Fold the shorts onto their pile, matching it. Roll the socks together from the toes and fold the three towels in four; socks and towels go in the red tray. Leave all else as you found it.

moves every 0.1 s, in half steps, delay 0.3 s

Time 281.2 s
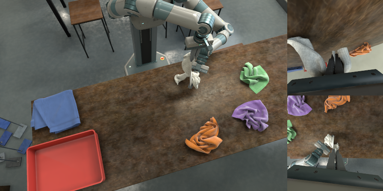C566 R559724402500600500401500483004e483659440 L568792390464554424588493453003e641779506

R509514493501490498500 L536510484498502493500
R507514494500492500500 L534510483498500493500
R507514494500492500500 L534508483498500493500
R507512494500492500500 L534508485
L523506490
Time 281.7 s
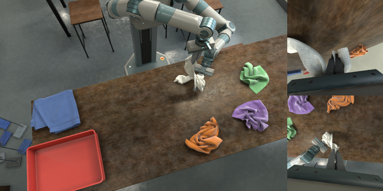C566 R562727400500600500403500477004e485662438 L576794387465555424587489452003e643777507

R500502500 L510502495499500497500
hold
hold
hold
hold
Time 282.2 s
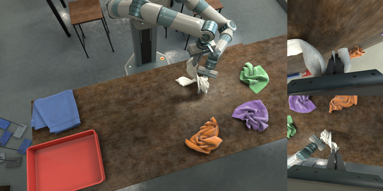C566 R564730398500600500404500472004e487665437 L583796383466556424586486452003e644775508

hold
hold
L499498502
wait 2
R497498501500498500500 L502498501495508490500
R500500500 L506496500492516477500e510478495
R500502500500496500500 L509496499488522470500
R502502501500496500500 L509496499487522467500
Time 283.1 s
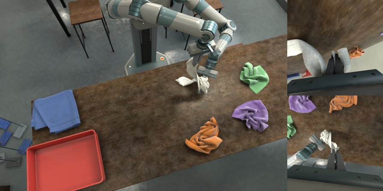C566 R564730399500600500404500472004e487665437 L583796383467556424586485452003e644775508

R500500500500496500500 L509496499487522467500
R500500500500496500500 L509494499486522469500
R500500500 L509496499486522469500
R500502500500496500500 L507496498486522469500
R502502501500496500500 L509496499487522467500
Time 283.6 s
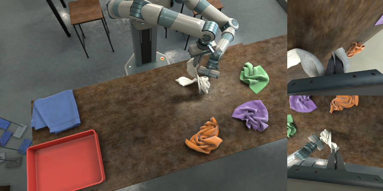C566 R565731398500600500405500470004e488666437 L585796383467556424573464442003e647771508

R502502501500496500500 L509496499487522467500
R502502501501496498500 L509496499487522467500
R500502500501496498500 L509496499486522469500
R500500500500496500500 L509496499486522469500
R500500500500496500500 L508496501487522467500
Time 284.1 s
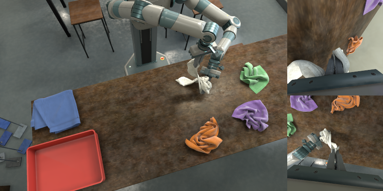C566 R566731397500600500405500468004e490667437 L588796382468556424551442436003e649766508

R502502501498496499500 L509494499487522467500
R500502500498496499500 L508496501487522467500
R500500500500496500500 L511496500486522469500
R500500500500496500500 L510496502488522470500
R502500501 L513496501488522470500
